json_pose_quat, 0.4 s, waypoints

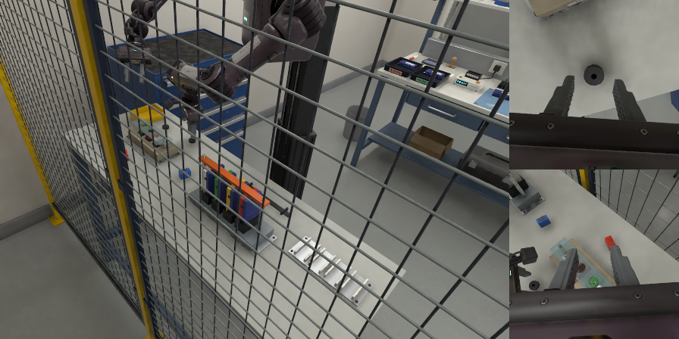R 519 -156 1104, 19 72 -67, 97 -26 0, 40. L 325 -95 890, 0 0 -100, 1 -100 0, 48. Base. Camera 557 1076 1651, -33 -71 -62, -93 35 9
{"right": {"position": [0.519, -0.156, 1.104], "rotation": [0.248, -0.723, -0.558, -0.323], "gripper": 0.040}, "left": {"position": [0.325, -0.095, 0.890], "rotation": [0.001, -1.000, -0.003, 0.000], "gripper": 0.048}, "base": [0.000, 0.000, 0.000]}

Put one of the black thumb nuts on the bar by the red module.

{"right": {"position": [0.519, -0.155, 1.104]}, "left": {"position": [0.325, -0.095, 0.877]}}
